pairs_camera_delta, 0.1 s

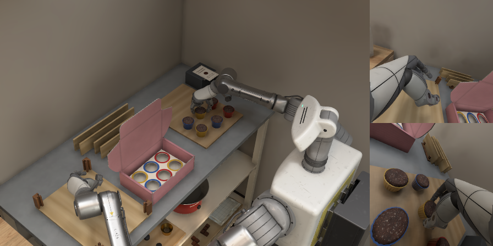R 72 -57 2228, -6 61 79, -99 4 -10, 33, tips 13 15 135, 16 81 136, 7 47 80, -11 43 71. L -335 194 1693, 31 -8 95, 91 30 -28, 34, tips 13 -16 134, 16 -85 136, 6 -47 80, -11 -44 72. Base. Camera 1501, 4 -74 -67

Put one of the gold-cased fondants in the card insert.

R: position x=+0 y=+0 z=+0 grip=-15 thumb thumb_x=+0 thumb_y=+3 thumb_z=-1 index index_x=+1 index_y=-5 index_z=-1 middle middle_x=+0 middle_y=+0 middle_z=-4 ring ring_x=+0 ring_y=+0 ring_z=-3 | L: position x=+0 y=+0 z=+0 rotation rx=+0.0 ry=+0.0 rz=+0.0 grip=+1 thumb thumb_x=+0 thumb_y=+0 thumb_z=+0 index index_x=+0 index_y=+0 index_z=+0 middle middle_x=+0 middle_y=+0 middle_z=-1 ring ring_x=+0 ring_y=+1 ring_z=+0 | base forward=+0 left=+0 turn_left=+0.0
